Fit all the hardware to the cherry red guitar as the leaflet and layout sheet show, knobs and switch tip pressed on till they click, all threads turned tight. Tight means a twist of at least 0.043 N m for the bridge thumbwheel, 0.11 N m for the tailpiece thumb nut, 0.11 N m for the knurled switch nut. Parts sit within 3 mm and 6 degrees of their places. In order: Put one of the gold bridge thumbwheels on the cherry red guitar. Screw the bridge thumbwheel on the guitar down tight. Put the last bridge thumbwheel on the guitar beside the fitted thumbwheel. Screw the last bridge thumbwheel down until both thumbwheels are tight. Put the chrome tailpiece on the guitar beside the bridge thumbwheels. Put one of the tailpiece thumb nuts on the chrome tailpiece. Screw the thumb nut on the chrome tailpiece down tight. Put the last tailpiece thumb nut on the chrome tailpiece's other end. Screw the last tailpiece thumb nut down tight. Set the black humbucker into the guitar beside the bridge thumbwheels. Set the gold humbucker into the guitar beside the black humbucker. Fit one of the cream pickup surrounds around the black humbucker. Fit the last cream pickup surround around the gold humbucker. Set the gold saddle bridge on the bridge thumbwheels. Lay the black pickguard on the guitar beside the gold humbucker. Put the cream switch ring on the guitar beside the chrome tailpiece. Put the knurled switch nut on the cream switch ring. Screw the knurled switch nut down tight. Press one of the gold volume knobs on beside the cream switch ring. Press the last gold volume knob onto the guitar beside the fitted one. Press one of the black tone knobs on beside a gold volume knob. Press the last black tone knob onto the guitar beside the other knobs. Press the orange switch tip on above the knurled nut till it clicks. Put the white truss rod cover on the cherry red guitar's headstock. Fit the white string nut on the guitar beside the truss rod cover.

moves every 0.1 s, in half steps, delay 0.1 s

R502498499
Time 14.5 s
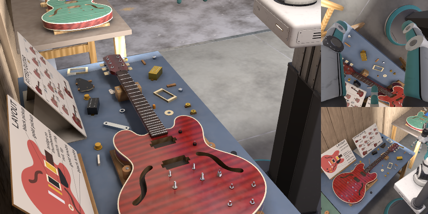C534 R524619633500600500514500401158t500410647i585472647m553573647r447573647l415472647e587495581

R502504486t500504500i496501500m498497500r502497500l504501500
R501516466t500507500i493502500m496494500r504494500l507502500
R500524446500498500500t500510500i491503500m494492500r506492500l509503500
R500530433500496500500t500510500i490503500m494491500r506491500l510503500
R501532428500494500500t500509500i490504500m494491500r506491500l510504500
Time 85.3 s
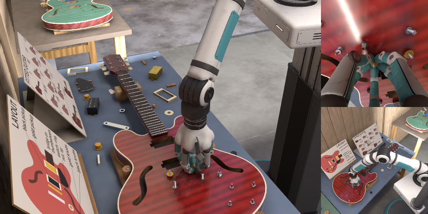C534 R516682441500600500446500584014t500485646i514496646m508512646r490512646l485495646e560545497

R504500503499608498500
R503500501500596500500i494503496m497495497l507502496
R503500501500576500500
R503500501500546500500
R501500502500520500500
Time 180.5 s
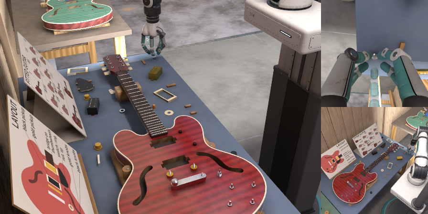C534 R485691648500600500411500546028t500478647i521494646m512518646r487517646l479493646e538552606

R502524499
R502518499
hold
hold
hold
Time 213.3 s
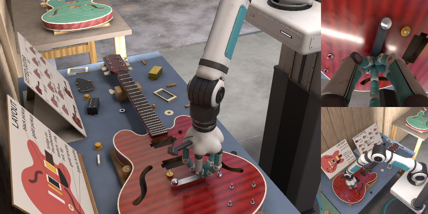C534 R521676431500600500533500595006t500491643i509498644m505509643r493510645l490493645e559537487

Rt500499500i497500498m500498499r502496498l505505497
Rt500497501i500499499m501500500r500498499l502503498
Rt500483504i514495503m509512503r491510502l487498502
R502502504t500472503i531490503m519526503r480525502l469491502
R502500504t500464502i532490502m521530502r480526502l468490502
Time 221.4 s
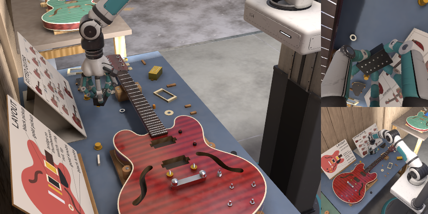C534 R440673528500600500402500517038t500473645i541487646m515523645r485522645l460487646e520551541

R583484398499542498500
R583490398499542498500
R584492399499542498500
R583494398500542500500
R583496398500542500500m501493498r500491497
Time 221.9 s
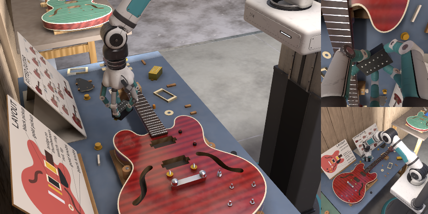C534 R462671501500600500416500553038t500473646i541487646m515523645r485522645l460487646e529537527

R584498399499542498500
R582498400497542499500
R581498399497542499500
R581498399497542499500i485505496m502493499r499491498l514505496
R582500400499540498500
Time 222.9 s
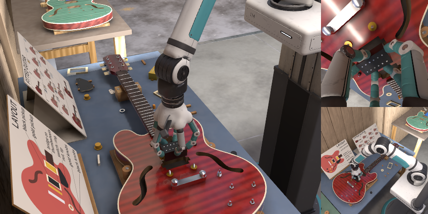C534 R503673451500600499463500593039t500473645i541487646m516523645r485523646l460487646e549532499

hold
hold
hold
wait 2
R500498504
R501498506
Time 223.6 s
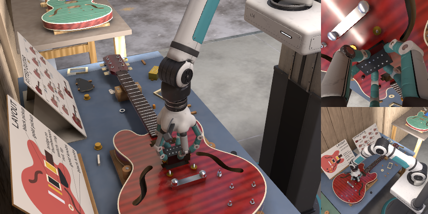C534 R504673449500600499464501593039t500473645i541487646m516523645r485523646l460487646e550533498

hold
hold
hold
R498498501
R497502499503500501500
R497504499l514504495
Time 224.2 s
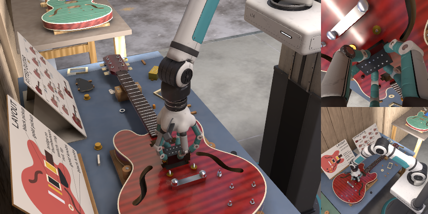C534 R504674450500600499464501593039t500473645i541487646m516523645r485523646l460487646e550533498

R499506498503502501500
R500506500503502501500
R501508502
R502508504
R502508504
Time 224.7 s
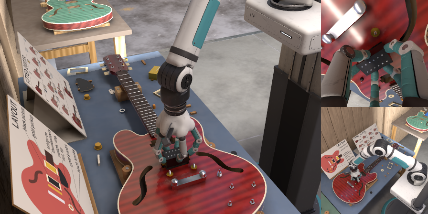C534 R503676449500600502465498594039t500473645i541487646m516523645r485523646l460487646e550536496

R501508502
R501508502
R501506502
R501506502
R501508502
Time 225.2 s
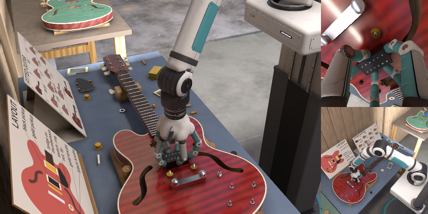C534 R503679449500600502465498594039t500473645i541487646m516523645r485523646l460487646e549538496

R502508504
R502508504
R502508504
R501504502
R502502504
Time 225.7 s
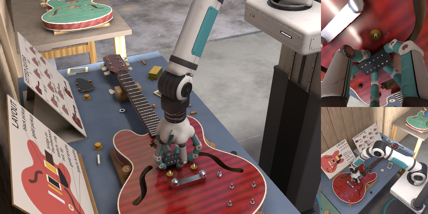C534 R503682449500600502465498594039t500473645i541487646m516523645r485522646l460487646e548540495

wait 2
R502498504
R502496504
R502494504i485504495r499491497
R502490504
hold
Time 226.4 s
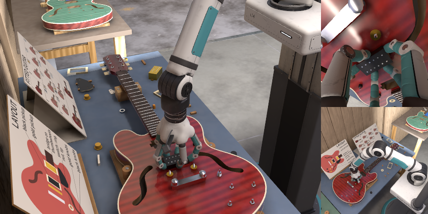C534 R503682449500600501465498594039t500473645i541487646m516523645r485522646l460487646e548539495

R501494502
hold
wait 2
R501500502
R501502502501498502500
R501504502
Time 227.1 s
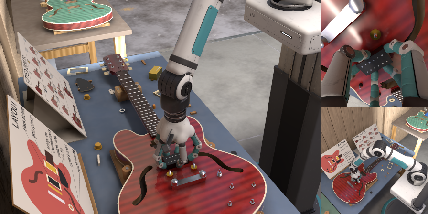C534 R503681449500600502465498594039t500473645i541487646m516523645r485522646l460487646e548539495

R501504502
hold
R501498502
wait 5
R502494504
R502492504
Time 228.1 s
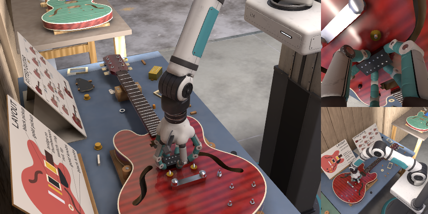C534 R503682449499600502464498593039t500473645i541487646m516523645r484522646l460487646e548540495

R502490504
R502490504
R501492502
hold
hold
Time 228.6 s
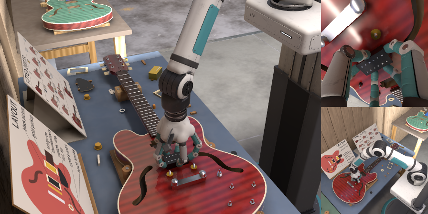C534 R503680449499600502464498593039t500473645i541487646m516523645r484522646l460487646e549539495

Rt501506497i485503496l514504496
hold
R502500504
R502504504
R504506503
R502506504
hold
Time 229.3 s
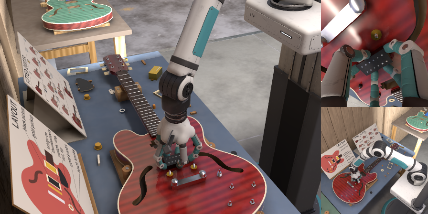C534 R503682449499600502464498593039t500473645i541486646m516523645r484522646l460487646e548539495

R502496504
hold
hold
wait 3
Rt501504498i489503497m501496498r500495498l510503497
R501496502t500501500i497501500m500499500r500498500l503501500
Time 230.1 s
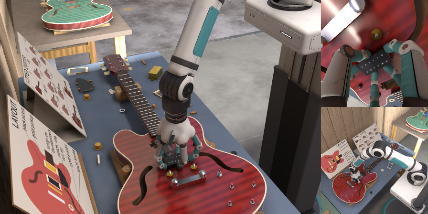C534 R503682449499600502464498593039t500473645i541486646m516523645r484522646l460487646e548539495

R501494502t500499500i501500500m500501500r499500500l499500500
R502492504m501501500r499501500
R501480511t500499500
R498468523i501499500m501501500r499501500l499500500
R498466557500502500500t500496500i503499500m503503500r497503500l497499500
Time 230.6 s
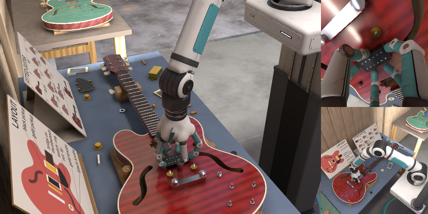C534 R503679450499600502464498593042t500471646i543486646m517524645r484523646l459487646e549538495

R495472592500504500500t500489500i507498500m507509501r493509500l493497500
R492480616500508500500t500485500i510497500m509512501r490512500l490496500
R492486625500512500500t500484501i511496500m509513501r490513501l488496501
R492490630500516500500t500486501i512496501m509512501r491512501l487496501
R492494630500518500500t500487500i512496500m508511500r492511500l488496500
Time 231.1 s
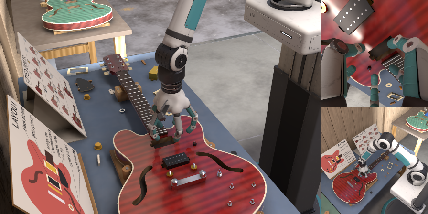C534 R501674476499600502471498596074t500455646i553483646m526536646r474536647l448483647e547527508

R492496630500520500500t500488500i512496500m508510500r492511500l488496500
R492498630500520500500t500488500i512497500m507510500r492510500l488496500
R491498628500520500500t500489500i512497500m507510500r493510500l488496500
R492498630500520500500t500489500i511497500m507510500r493510500l489496500
R492498630500520500500t500489500i511496500m507510500r493510500l489497500
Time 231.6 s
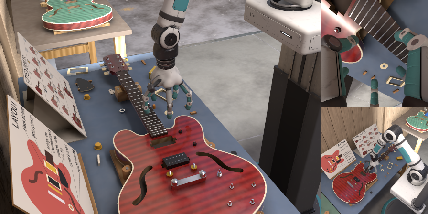C534 R497673510499600501488499599110t500436647i571477647m537551647r463551647l430477647e542520526

R493498629500520500500t500492500
R491498628503520501500t500495500i503499500l497499500
R491498628503520501500i499500500l501500500
R492500630500518500500i497501500l503501500
R492500630500518500500
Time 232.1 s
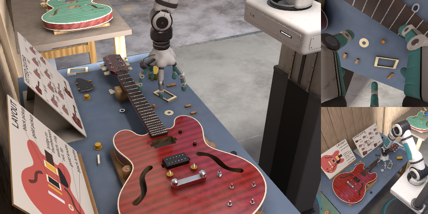C534 R494673544499600500507500600130t500427647i578475647m543559647r457559647l422475647e539518546

R492500630502520499500i497501500l503501500
R492498627502520499500
R491500628500520500500i497501500l503501500
R492504627500520500500
R492506627502518499500i497501500l503501500
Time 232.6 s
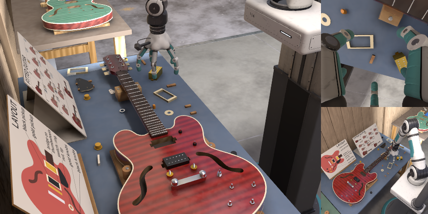C534 R491673579500600499525501597131t500426647i574476647m543559647r457559647l426476647e538520566

R492510625503516501500
R492518616503512501500i497501500l503501500
R493526602500508500500
R496532567500506500500
R500534531
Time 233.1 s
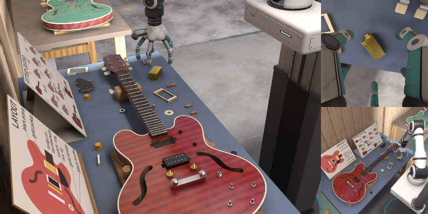C534 R488679609500600499536501593131t500426647i571477647m543559647r457559647l430477647e537529584

R502520508
hold
R504498498
hold
hold
hold
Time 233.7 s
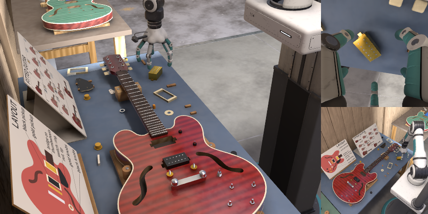C534 R488683611500600499537501593131t500426647i570477647m543559647r457559647l430477647e536533587

R501498497
R502498495
hold
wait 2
Ri486505501m490486501r510486501l492497499
Rl484495495
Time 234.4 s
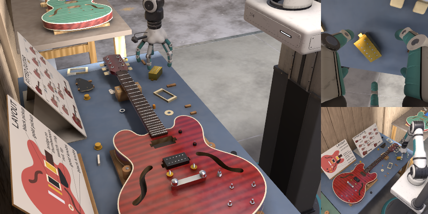C534 R488683611500600500537500593131t500426647i570477647m543559647r457559647l430477647e535533587

Ri487504501m490486501r510486501l484495495
Ri491503499m491488500r509488500l484495494
Rm492489500r508489500l484495493
Rm492489500r508489500l486495493
Rm493490499r507490499l488496493
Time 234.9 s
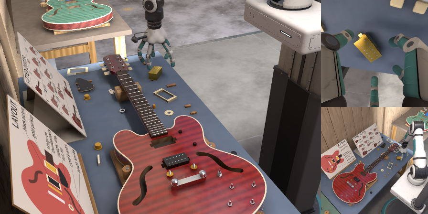C534 R488683611500600499537500593100t500426647i554483647m529541648r471541648l410471641e535533587

Rm493490499r507490499l491497495
Rm493490499r507490499l494498497
Rl495498498
Rl495498497
Rl495499497
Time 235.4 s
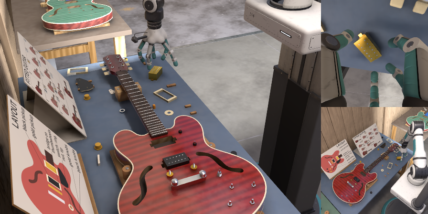C534 R488683611500600499537500593077t500426647i553483647m519527647r481527647l396466634e535533587

R504498500t500498501l498499499
R509504500t500498500l498500499
R512510501503500501500l498499499
R510518502l498499499
R504524500l498499498
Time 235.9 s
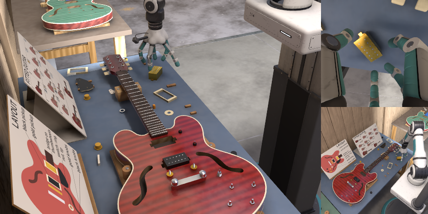C534 R489684611500600500537500593076t500424647i553483647m518525647r482525647l391465631e535534587

R503528501l498500499
R502528499
R502522499l499500499
R502516499
hold
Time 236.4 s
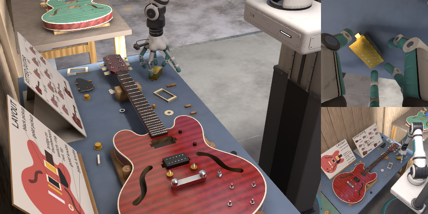C534 R489691611500600501537500593076t500424647i553483647m518525647r482525647l388464629e533539589

hold
R504498498
hold
Rt500511501m498498500r502498500
Rt500512501
Rt500512501m498498500
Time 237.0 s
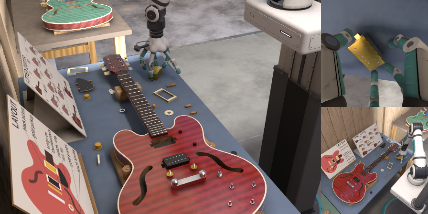C534 R489692611500600501537500593074t500426647i553483647m518525647r482525647l389464630e532540589

Rt500512500m499497500r502498500
Rt500512500m499497501r502498501
Rt500512499m499497500r502497500
Rt500513499m499497500r501497500
Rt500513498m499497500r500496500
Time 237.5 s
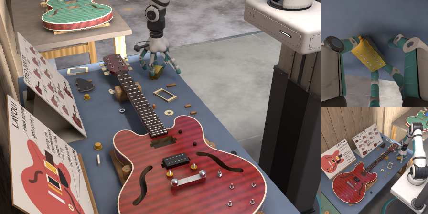C534 R489692611500600501537499593061t500441648i553483647m516523648r484524648l389464630e532540589

Rt500513498m500496500r499495500
hold
Rt500511499m500494499r500493499
hold
hold
R503480501
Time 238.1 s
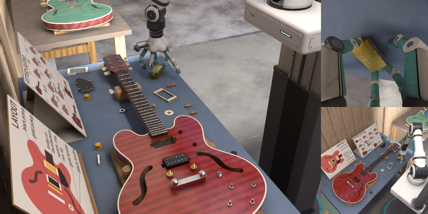C534 R489692611500600501537499593061t500444647i553483647m516525649r484525650l389464630e532540589

R503460496
R501434479500492500500
R502420454500482500500
R501426423500468500500
R503444395498456501500
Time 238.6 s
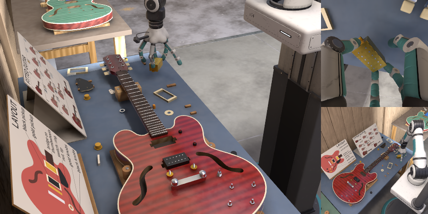C534 R489678605499600501528499596062t500444647i553483647m516526650r484525650l389464630e536530584

R502462380498444501500
R500474377500438500500
R501484374500436500500
R502488376498434501500
R502494376498434501500
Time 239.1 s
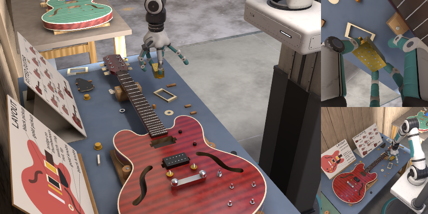C534 R490671573499600501475499597062t500444647i553483647m516526650r484525650l389464630e539519566

R499496375500434500500
R501498374500434500500
R502498376498434501500
R502498376498434501500
R502500376498434501500
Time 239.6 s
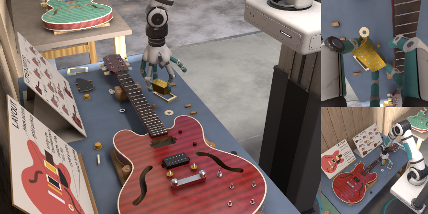C534 R490670539498600501423498564062t500444647i553483647m516526650r484525650l389464630e539518547

R502500376500434500500
R500498377500434500500
R499498375498434501500
R500500377498436501500
R500500377500440500500
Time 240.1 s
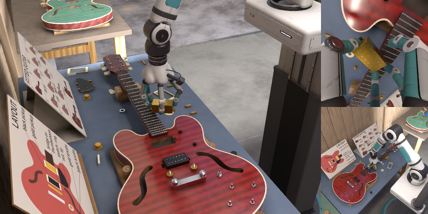C534 R491671505498600500400498508062t500444647i553483647m516526650r484525650l389464630e541520528

R499500379500444500500
R500502386498454501500
R500504399498468501500
R501508426498482501500
R501512453498492501500
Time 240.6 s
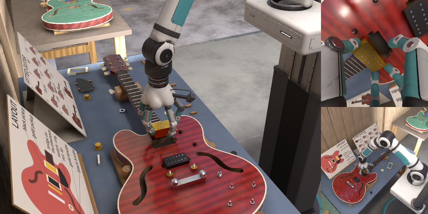C534 R491672475497600500406497467062t500444647i553483647m516526650r484525650l389464630e543527512

R501508479
hold
R500496504500500500500
hold
hold
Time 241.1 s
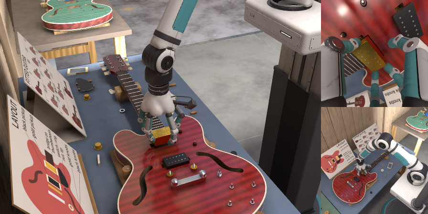C534 R491674470497600500406497465062t500444647i553483647m516526650r484525650l389464630e543530508

hold
hold
hold
R501496506
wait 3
R502500504
R502504504498498501500
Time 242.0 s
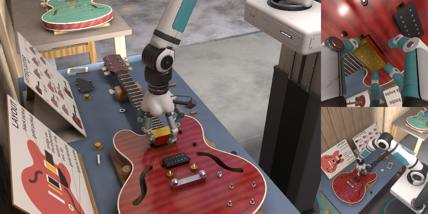C534 R491674471497600500406497465062t500444647i553483647m516526650r484525650l389464630e543530508

R501508502496498502500
R501510502
R502510504
R502508504
R501508502
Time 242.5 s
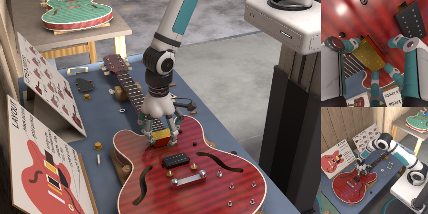C534 R491677471496600498407496464062t500444647i553483647m516526650r484525650l389464630e542532508

R501508502
R501508502
R501508502
R501508502
R501508502
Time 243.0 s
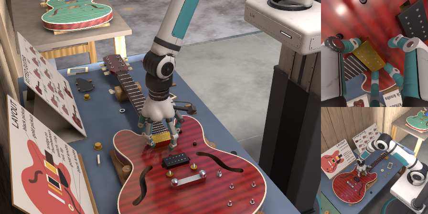C534 R491680471496600498407496464062t500444647i553483647m516526650r484525650l389464630e541534507

R501506502
hold
R502498504
Rr500495499
hold
Rt500488500i506498500m502503500r498503500
Rr498502500
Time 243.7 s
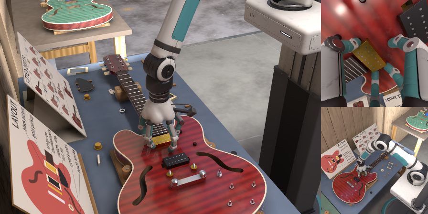C534 R491681471496600498407496464062t500444647i553483647m516526650r484525650l389464630e541535507

Ri506498500
Rt500494499i504499500m502503500r497503500
Rt500501500r497503500
Rt500503500m501501500
Rt500504500m501500499
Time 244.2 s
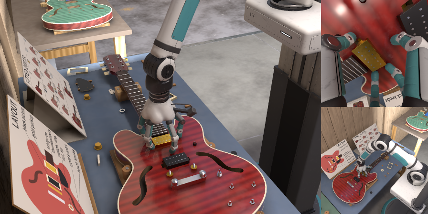C534 R491681471496600498407496464076t500432647i560481647m519529650r480529650l389464630e541535507

Rm501500499r499500499
Rr500500499
Rt500501500m501501499r499501499
Rm502501499r498501499
Rm502501499r498502499
hold
R501488502m501500499r500500499
R501468502r500499499
R501452502501500497500
